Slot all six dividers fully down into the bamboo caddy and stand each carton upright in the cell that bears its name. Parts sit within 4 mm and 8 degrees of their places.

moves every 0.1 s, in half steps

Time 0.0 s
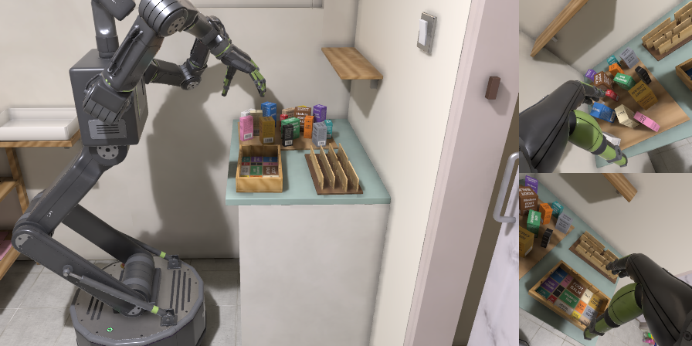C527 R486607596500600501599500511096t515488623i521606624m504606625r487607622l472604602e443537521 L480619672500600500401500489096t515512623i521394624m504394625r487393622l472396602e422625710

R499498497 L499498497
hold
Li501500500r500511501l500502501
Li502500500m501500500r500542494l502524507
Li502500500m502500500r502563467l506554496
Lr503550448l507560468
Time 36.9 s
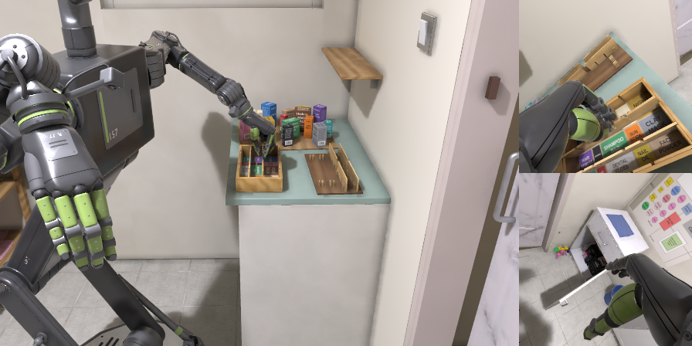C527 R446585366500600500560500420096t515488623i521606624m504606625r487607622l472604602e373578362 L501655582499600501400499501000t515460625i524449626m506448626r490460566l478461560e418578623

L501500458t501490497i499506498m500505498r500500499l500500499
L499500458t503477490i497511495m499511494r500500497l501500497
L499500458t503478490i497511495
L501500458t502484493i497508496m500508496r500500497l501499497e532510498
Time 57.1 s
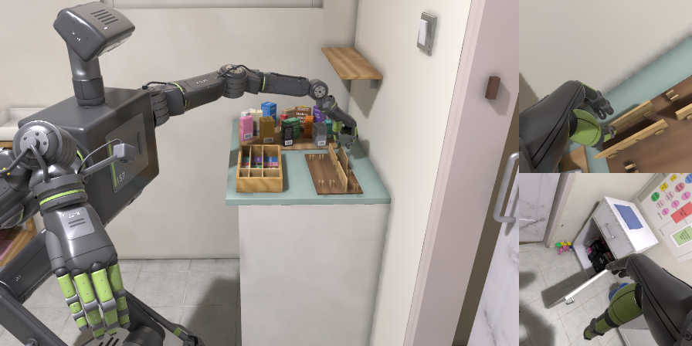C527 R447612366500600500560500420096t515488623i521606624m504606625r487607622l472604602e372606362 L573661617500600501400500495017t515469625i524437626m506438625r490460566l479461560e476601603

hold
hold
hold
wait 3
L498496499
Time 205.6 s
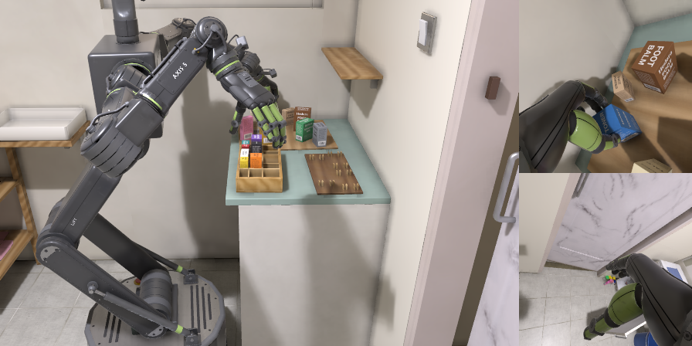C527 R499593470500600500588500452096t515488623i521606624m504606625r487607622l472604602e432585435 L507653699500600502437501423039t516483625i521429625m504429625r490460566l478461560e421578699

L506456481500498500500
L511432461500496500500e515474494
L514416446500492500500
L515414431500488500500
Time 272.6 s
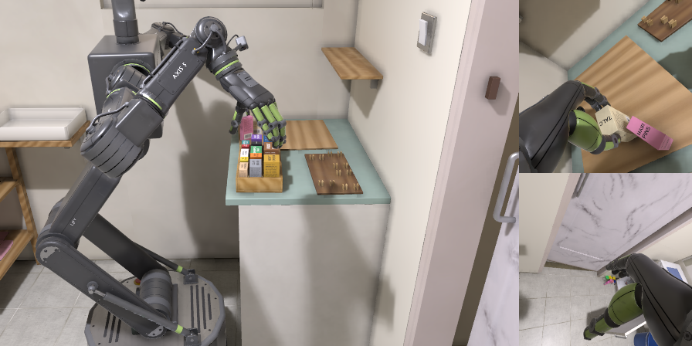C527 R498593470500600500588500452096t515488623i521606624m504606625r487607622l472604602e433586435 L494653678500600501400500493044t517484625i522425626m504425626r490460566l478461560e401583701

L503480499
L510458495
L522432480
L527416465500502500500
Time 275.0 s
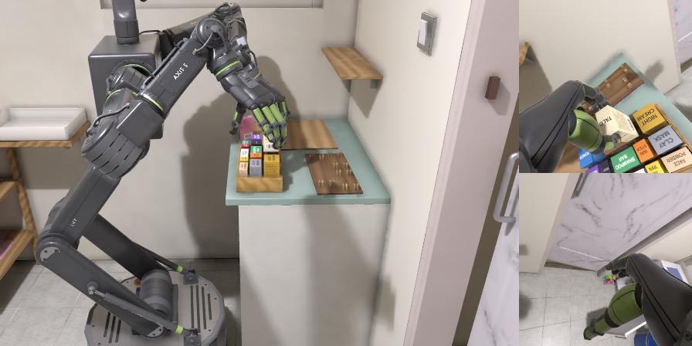C527 R499593469500600500588500452096t515488623i521606624m504606625r487607622l472604602e433585435 L508628581500600502400500504044t517484625i522425626m504425626r490460566l478461560e471560656

hold
hold
hold
hold
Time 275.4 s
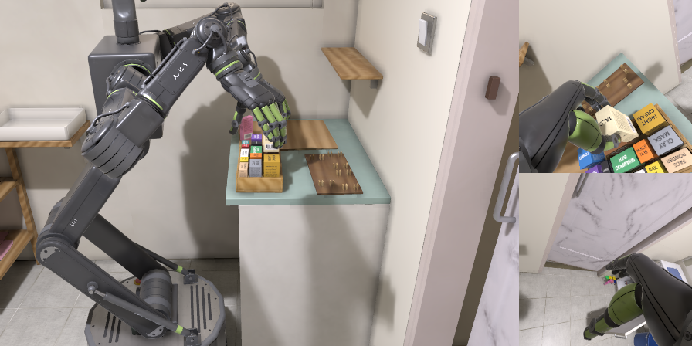C527 R499593469500600500588500452096t515488623i521606624m504606625r487607622l472604602e433585435 L508628581500600502400500504044t517484625i522425626m504425626r490460566l478461560e471560656

hold
L497496503
hold
hold
hold
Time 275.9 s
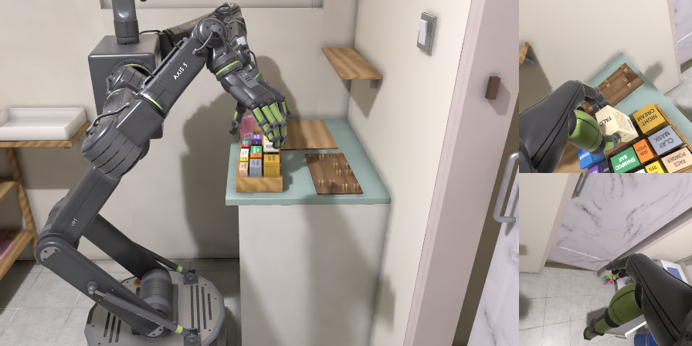C527 R499593469500600500588500452096t515488623i521606624m504606625r487607622l472604602e433585435 L508628581500600501400500504044t517484625i522425626m504425626r490460566l478461560e471560656

L499512502499498502500
L500526500497496503500
L500538500
L499544502498498499500
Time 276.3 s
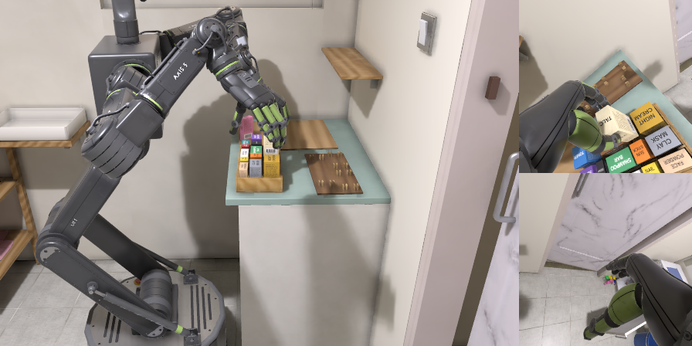C527 R499593469500600500588500452096t515488623i521606624m504606625r487607622l472604602e433585435 L509633581498600500400498502044t517484625i522425626m504425626r490460566l478461560e472563656

L497544503
L497536503
L497520503e504506493
Le501498496
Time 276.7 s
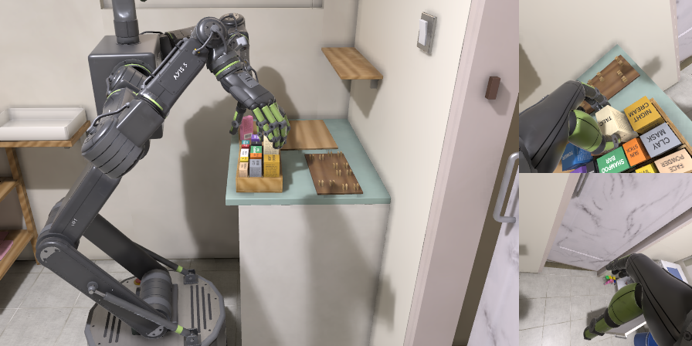C527 R499593469500600500588500452096t515488623i521606624m504606625r487607622l472604602e433585435 L509641581498600500400498502044t517484625i522425626m504425626r490460566l478461560e474568655

hold
L497498501
hold
hold
L497502501
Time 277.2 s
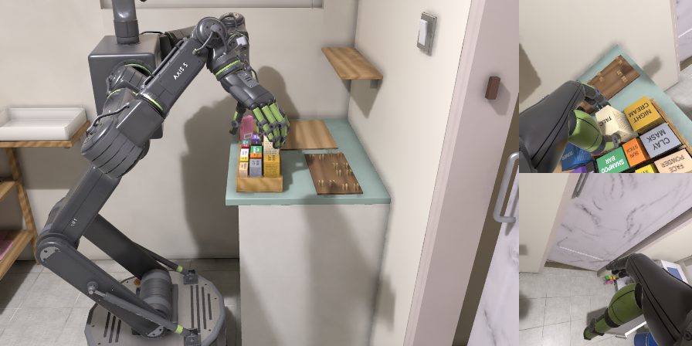C527 R499593469500600500588500452096t515488623i521606624m504606625r487607622l472604602e433586435 L509641581499600500400499502044t517484625i522425626m504425626r490460566l478461560e473568655

L497512501
L497524501
L497538501
L497548503
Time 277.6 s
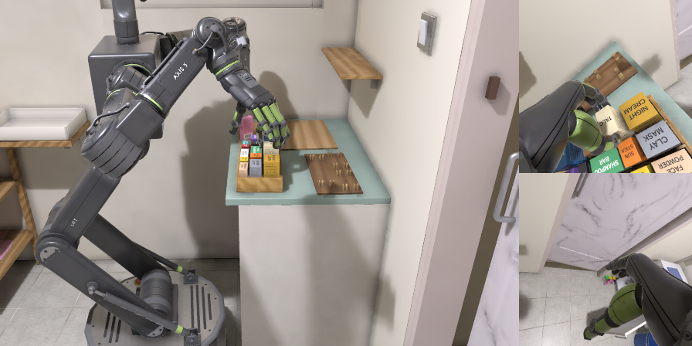C527 R499593469500600500588500452096t515488623i521606624m504606625r487607622l472604602e433585435 L508648581499600500400499502044t517484625i522425626m504425626r490460566l478461560e474572655

L499540504498500499500
L499526502
L497512501e503502497
hold
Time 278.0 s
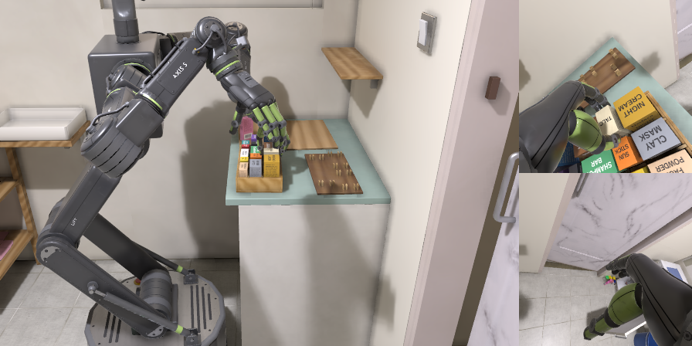C527 R499592469500600500588500452096t515488623i521606624m504606625r487607622l472604602e433585435 L509653581499600499400499502044t517484625i522425626m504425626r490460566l478461560e475576654

Lt498496499i498500499m500500499
Lt498495498i498500498
Lt499495499
Lt500498500i501502500m500502500
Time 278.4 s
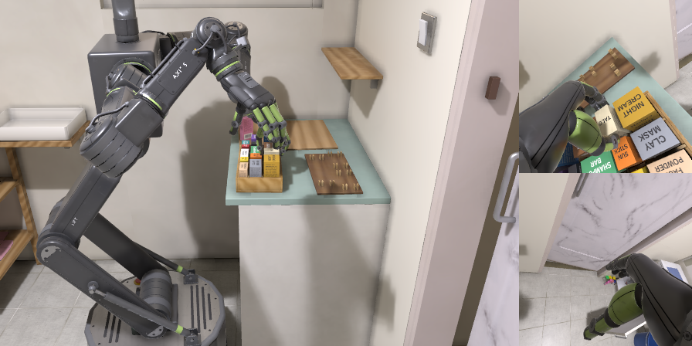C527 R499593469500600500588500452096t515488623i521606624m504606625r487607622l472604602e432585435 L509653581499600499400499502046t516484624i520423625m504423625r490460566l478461560e475575654

Lt501501501i501501502m500501501
Lt501503500i501498501m500498500
Lt500506500i500496500m500496500
Lt499507500i501494499m501494499
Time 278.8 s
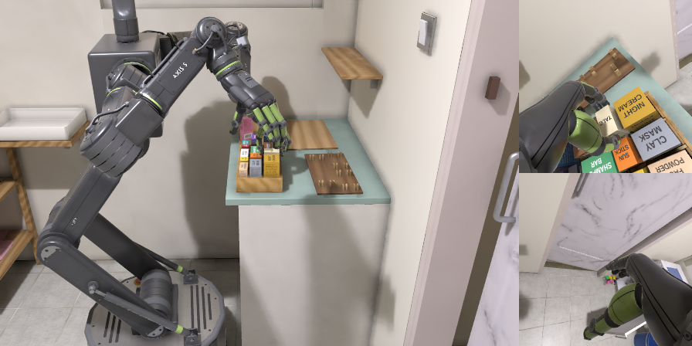C527 R499593469500600500588500452096t515488623i521606624m504606625r487607622l472604602e432585435 L509653581499600499400499502051t517486624i521420626m504420626r490460566l478461560e475575654

Lt499507500i502496500m502496500
Lt498506500i502499500m502499500
hold
hold
hold
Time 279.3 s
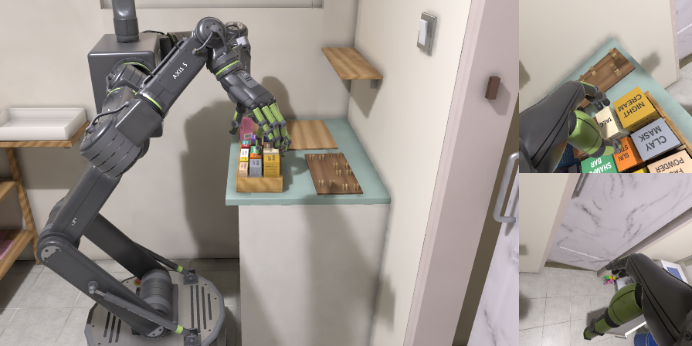C527 R499593469500600500588500452096t515488623i521606624m504606625r487607622l472604602e432585435 L509653581499600499400499502059t515491624i523417626m506418625r490460566l478461560e475575654

L497492503t499501500
L497482503t499500500
L497474501t500498500
L497474501t500497500
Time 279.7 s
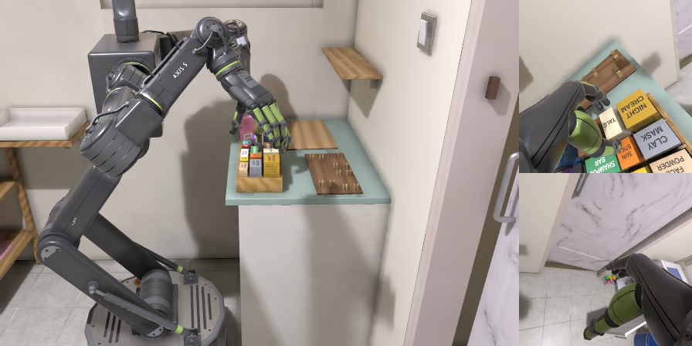C527 R499593469500600500588500452096t515488623i521606624m504606625r487607622l472604602e432585435 L509650581499600499400499502059t514492624i523417626m506418625r490460566l478461560e475574655

L497484501
hold
hold
L496492520500498500500t500502500i500498500m500497500
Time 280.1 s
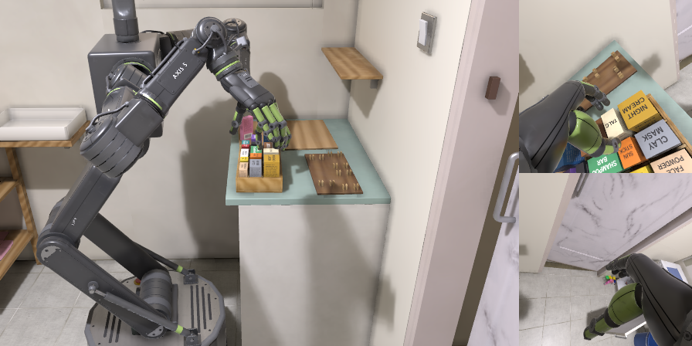C527 R499593469500600500588500452096t515488623i521606624m504606625r487607622l472604602e432585435 L508648581499600499400499502057t515490624i523417626m506418625r490460566l478461560e475573655

L490486541500494500500
L482484568500488500500m500498500e469482549
L475488588501482498500
L471492598501478498500
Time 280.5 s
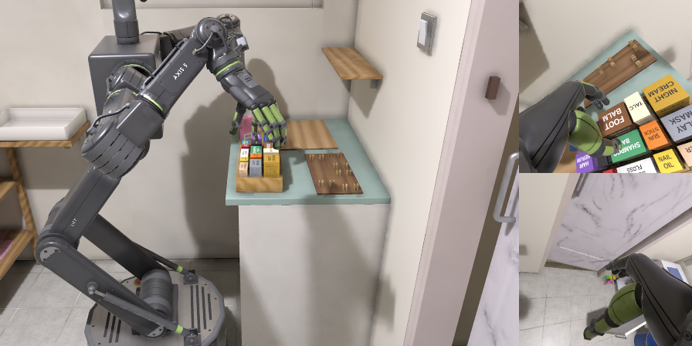C527 R499593469500600500588500452096t515488623i521606624m504606625r487607622l472604602e433586435 L505646597500600499400500491061t515491624i523416626m506415625r490460566l478461560e468570665

L469494599502478501500
L469498599502476501500e443496563
L469500597502474501500e439496562
L469500599502474501500e431502561
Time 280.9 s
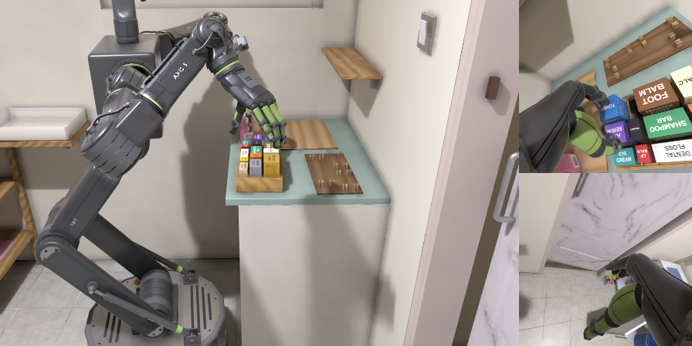C527 R499593469500600500588500452096t515488623i521606624m504606625r487607622l472604602e433586435 L499646618500600500404500473061t515491624i523416626m506415625r490460566l478461560e455570680

L469500599502476501500e426506557
L469500599503476499500e420508555
L469500599501474498500e416508548
L467502599500476500500
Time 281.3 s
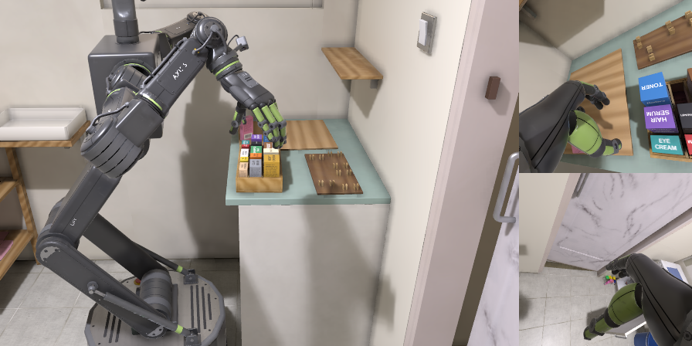C527 R499593470500600500588500452096t515488623i521606624m504606625r487607622l472604602e433586435 L493646640500600500410500456061t515491624i523416626m506415625r490460566l478461560e438572692

L469502599502478501500
L469506597502480501500
L469510591502482501500
L475512574502486501500
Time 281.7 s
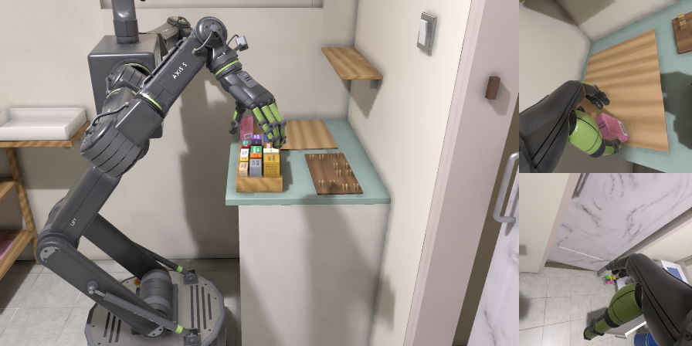C527 R498593470500600500588500452096t515488623i521606624m504606625r487607622l472604602e433586435 L486648660500600501418500443061t515491624i523416626m506415625r490460566l478461560e417577700

L483510551
L491506527500498500500
hold
hold
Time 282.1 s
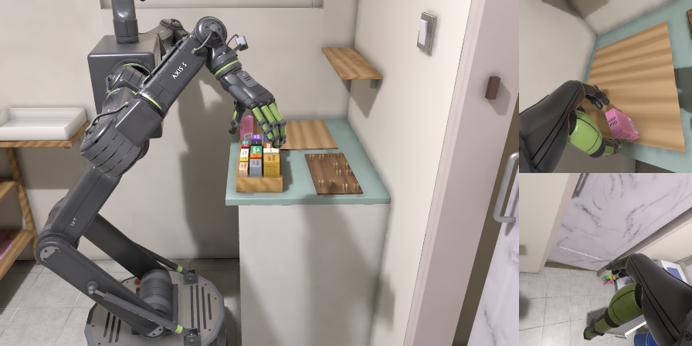C527 R498592470500600500588500452096t515488623i521606624m504606625r487607622l472604602e433586435 L485649665500600501418500442061t515491624i523416626m506415625r490460566l478461560e410580701

hold
hold
hold
L501500498
hold
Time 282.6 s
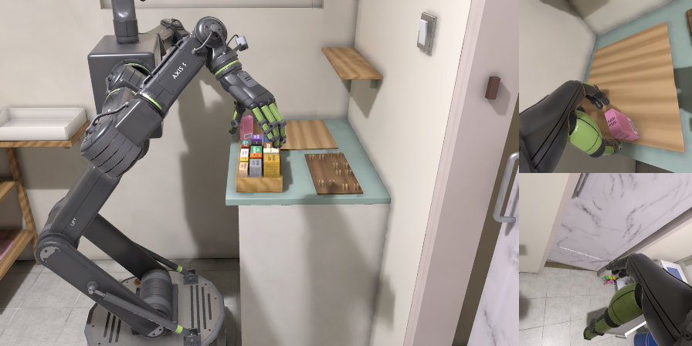C527 R498593470500600500588500452096t515488623i521606624m504606625r487607622l472604602e433586435 L485649665500600501418500442061t515491624i523416626m506415625r490460566l478461560e410579701

hold
hold
L500508500500498500500
L500518500
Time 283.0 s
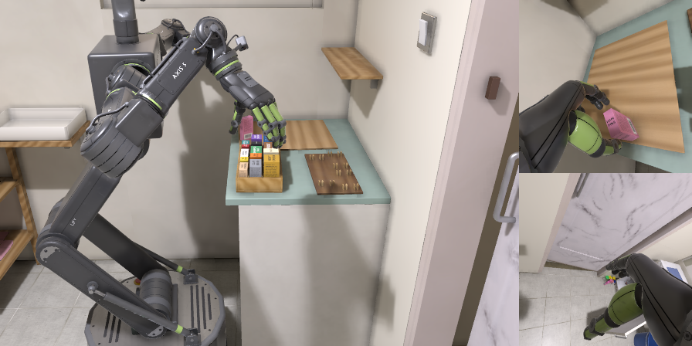C527 R498593470500600500588500452096t515488623i521606624m504606625r487607622l472604602e433586435 L485651665500600501419500441061t515491624i523416626m506415625r490460566l478461560e411579701

L500522500500498500500
L500520500
L500514500
hold
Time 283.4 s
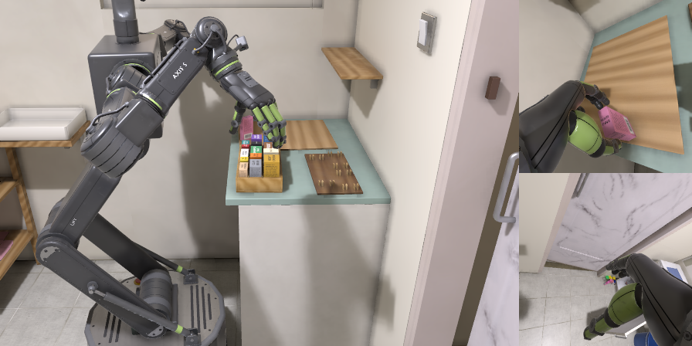C527 R499593470500600500588500452096t515488623i521606624m504606625r487607622l472604602e433586435 L485654665500600501419500441061t515491624i523416626m506415625r490460566l478461560e413580701

hold
hold
Lt502490500i498509500m498510500
hold
hold
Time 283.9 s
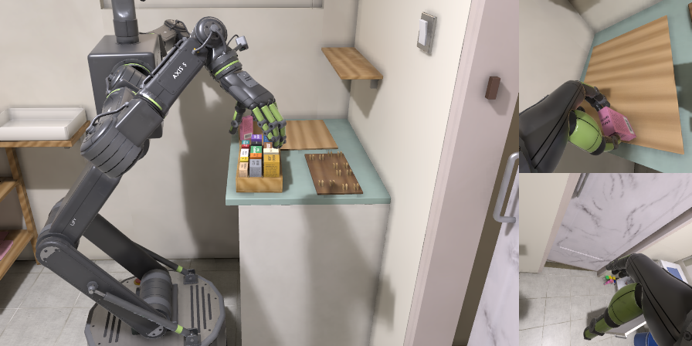C527 R499593470500600500588500452096t515488623i521606624m504606625r487607622l472604602e433586435 L485654665500600501419500441046t516484624i522423626m504423626r490460566l478461560e413580701

Li499503500
Lt500494500i499505499m499504499
Li499506499m499505499
Li499507499m499506499
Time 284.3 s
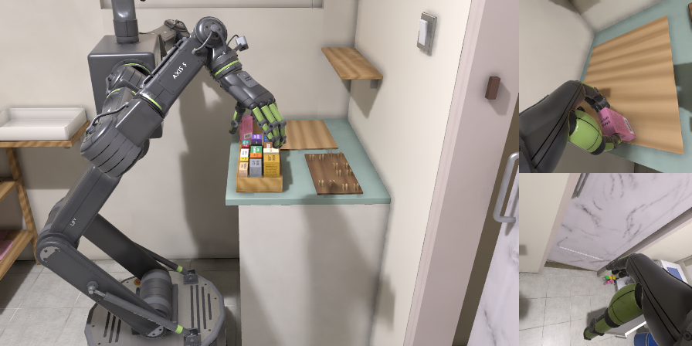C527 R499593470500600500588500452096t515488623i521606624m504606625r487607622l472604602e433586435 L485654665500600501419500441045t516485625i521424625m503425625r490460566l478461560e413580701

Li500507499m500506499
Lm501505499
Li501506499m502503499
hold
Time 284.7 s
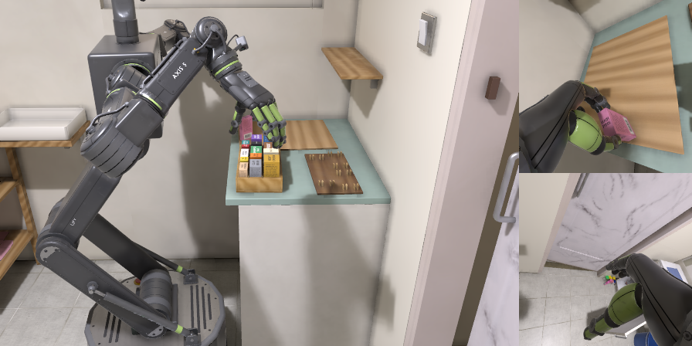C527 R498593470500600500588500452096t515488623i521606624m504606625r487607622l472604602e433586435 L485654665500600501419500441045t516486625i521426625m504426625r490460566l478461560e413580701

hold
L499480497500504500500
L501460492500508500500
L510444470500516500500
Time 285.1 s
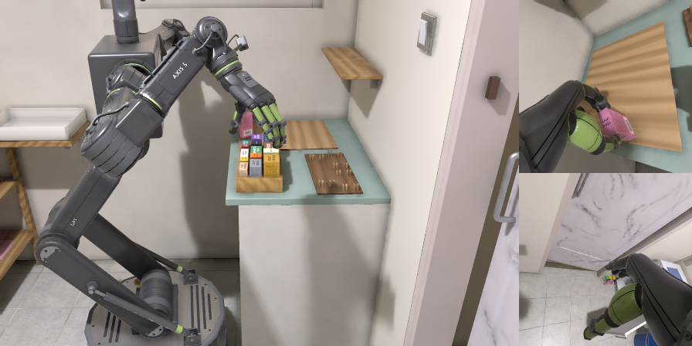C527 R499593470500600500588500452096t515488623i521606624m504606625r487607622l472604602e433586435 L485649663500600501417500444045t516486625i522426625m505426625r490460566l478461560e411580701

L521438444500524500500
L530440424500526500500
L534448418500526500500
L535452415500526500500
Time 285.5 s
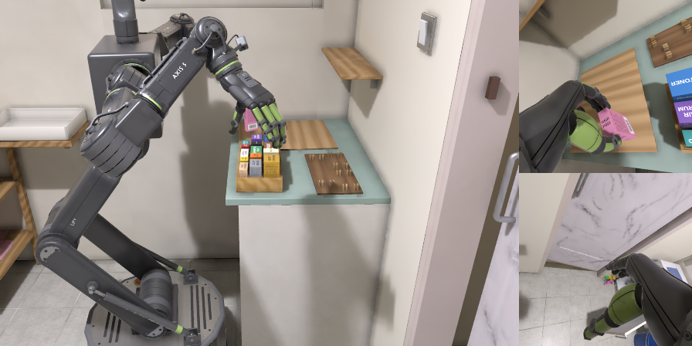C527 R499593470500600500588500452096t515488623i521606624m504606625r487607622l472604602e433586435 L492637647500600502408500461045t516486625i522426625m505426625r490460566l478461560e422574699

L533456414500526500500e578458469
L533456414500526500500
L533456414500524500500
L533458414498524499500
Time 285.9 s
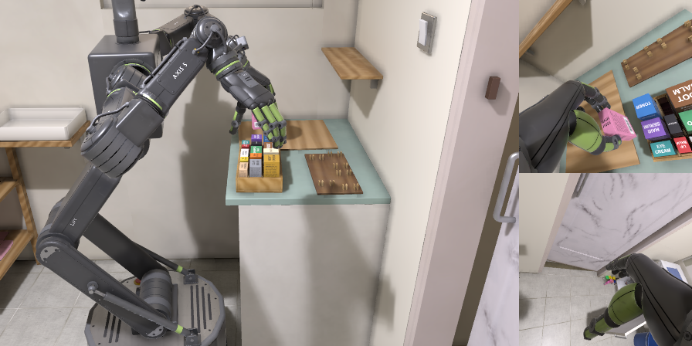C527 R499593470500600500588500452096t515488623i521606624m504606625r487607622l472604602e433585435 L499628628500600502402500479045t516486625i522426625m505426625r490460566l478461560e438566691

L536462413498526499500e565466452
L537476415500528500500e563472450
L537492420500528500500e558484452
L530514443498522499500
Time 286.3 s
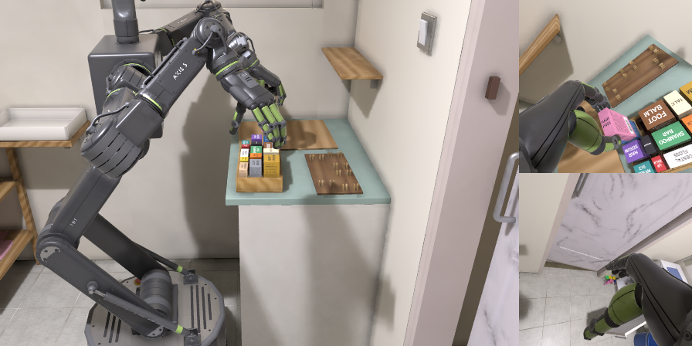C527 R499593469500600500588500452096t515488623i521606624m504606625r487607622l472604602e433585435 L507624610500600502400500499045t516486625i522426625m505426625r490460566l478461560e452560680

L518526472498514499500
L504520493
hold
hold
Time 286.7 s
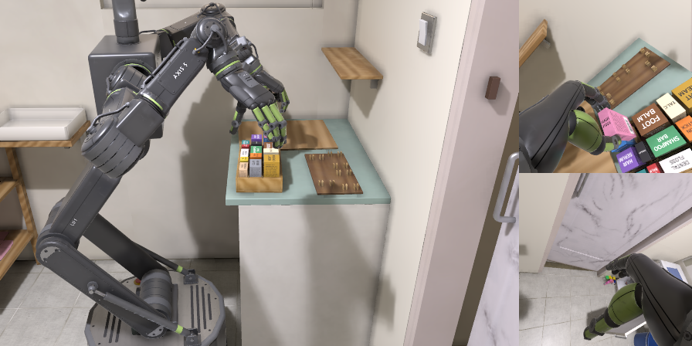C527 R499593470500600500588500452096t515488623i521606624m504606625r487607622l472604602e433585435 L509628607500600502400500503045t516486625i522426625m505426625r490460566l478461560e455562678

hold
hold
L499498502
L499506502
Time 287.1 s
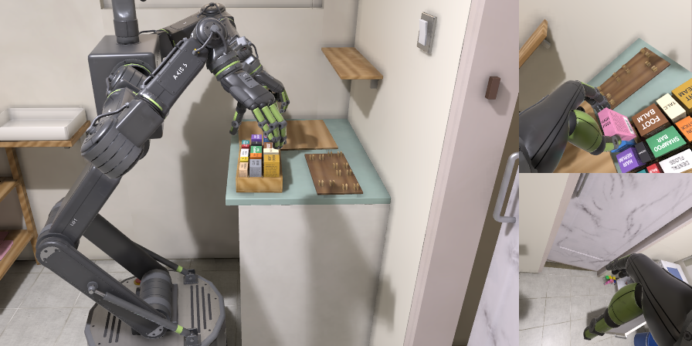C527 R499593469500600500588500452096t515488623i521606624m504606625r487607622l472604602e433586435 L509628607500600502400500503045t516486625i522426625m505426625r490460566l478461560e455562678

L499522502499500502500
L499538504
L501548504499498502500
L501548504501496504500
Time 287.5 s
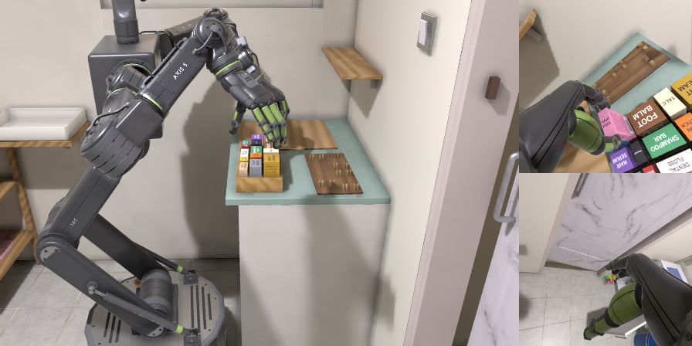C527 R499593469500600500588500452096t515488623i521606624m504606625r487607622l472604602e433586435 L509636608498600502400498503045t516486625i522426625m505426625r490460566l478461560e457567678

L499542502
L499530502
hold
hold
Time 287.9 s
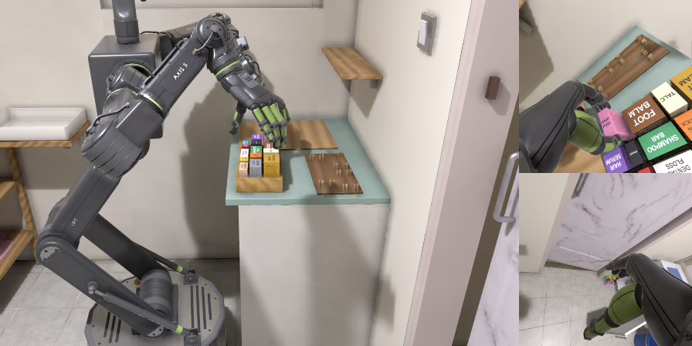C527 R499593469500600500588500452096t515488623i521606624m504606625r487607622l472604602e433586435 L509642608497600502400497502045t516486625i522426625m505426625r490460566l478461560e459571677

hold
L497498501
L497498501
hold
L495498503
hold
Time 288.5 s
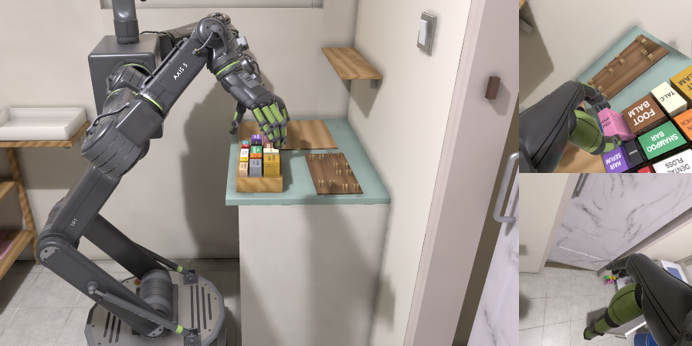C527 R499593469500600500588500452096t515488623i521606624m504606625r487607622l472604602e433586435 L509642608497600502400497502045t516486625i522426625m505426625r490460566l478461560e459571677

hold
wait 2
L497502501497500501500e501496496
L497510501
L497522501
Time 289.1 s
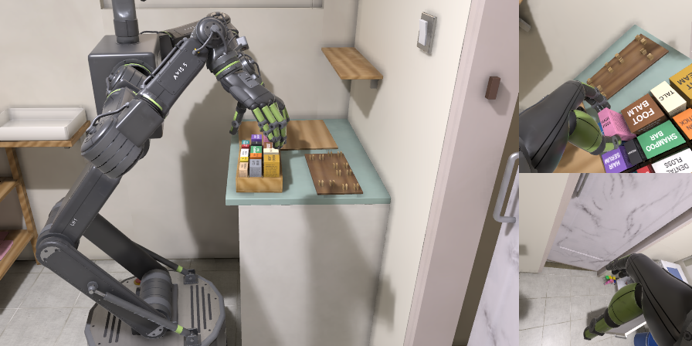C527 R499593469500600500588500452096t515488623i521606624m504606625r487607622l472604602e433585435 L509643608496600501400496502045t516486625i522426625m505426625r490460566l478461560e459570677

L497538501
L497546503
L499540504
L497526501
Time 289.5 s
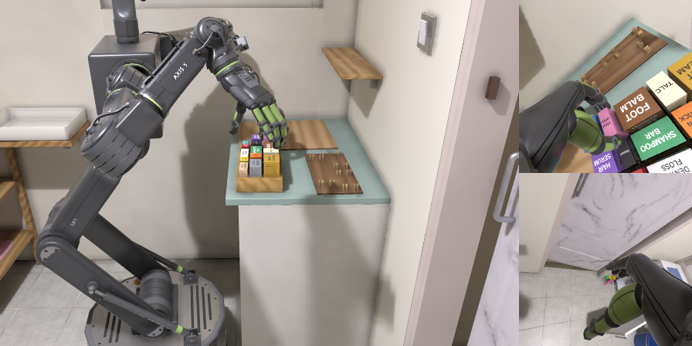C527 R499593469500600500588500452096t515488623i521606624m504606625r487607622l472604602e433586435 L509652608496600501400496502045t516486625i522426625m505426625r490460566l478461560e460576677

L497512501
hold
Li499497500m498498500
Li498496501m498497501
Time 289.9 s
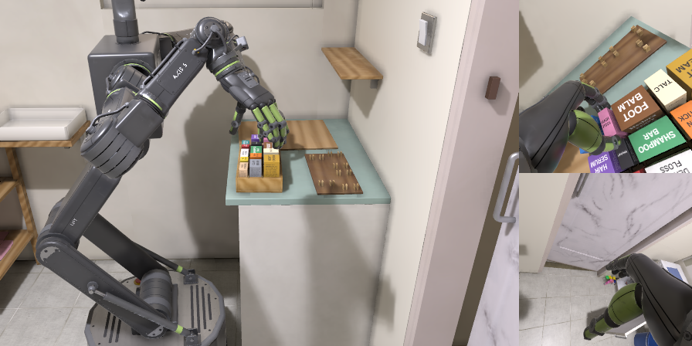C527 R499593469500600500588500452096t515488623i521606624m504606625r487607622l472604602e433586435 L509654608496600501400496502045t516486625i521425625m504425625r490460566l478461560e460577676

Lt500494500i499497501
Lt500499500i501502500m501502500
Lt500504500
Lt500506500i501501499m501500499
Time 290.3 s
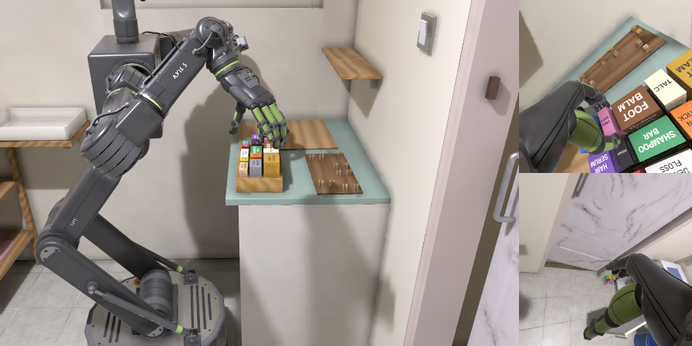C527 R499593469500600500588500452096t515488623i521606624m504606625r487607622l472604602e433585435 L509654608496600501400496502047t516486625i521423626m504424626r490460566l478461560e460577676

Lt500506500i500497499m501496499
Li501495500m501494500
Lt499505499i501495500m501495500
Li502497500m501498500
